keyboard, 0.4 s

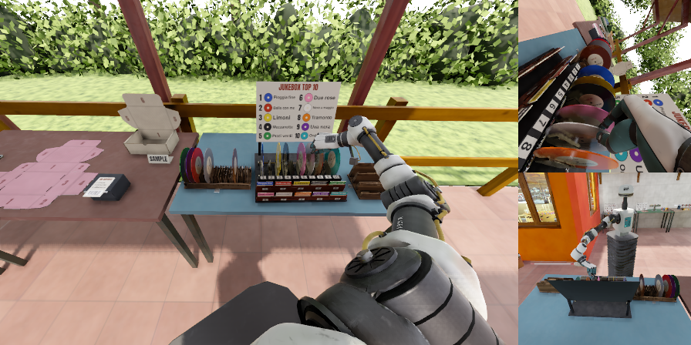R 266 505 649, -13 86 49, -97 -20 10, 0, tips 15 36 124, 17 52 126, 7 45 63, -10 43 56, -22 42 51. Base. Head -32 43. Camera 680, 1 70 71, 100 -1 0

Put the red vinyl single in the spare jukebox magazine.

> r2 z2 thumb 0 -1 0 index 0 3 -1 middle 0 -3 8 ring 0 -3 6 little 0 -2 6
